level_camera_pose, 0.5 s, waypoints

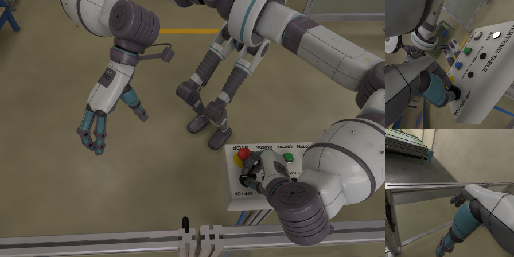R -159 542 359, 7 98 -19, -68 -9 -73, 119, tips 21 -14 152, 30 129 154, 6 130 155. L 181 658 293, -33 92 21, -24 14 -96, 6, tips 23 -45 152, 27 -73 155, 5 -69 154. Camera 1613, 3 83 56, 100 -3 0
R460635340507598481432491427119t500500500i500500500m500500500 L545664323467592521476514404006t500500500i500500500m500500500

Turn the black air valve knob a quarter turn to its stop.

R461635340507598482432492427119 L546664323468592522473513404000t501475490i502523490m501508496
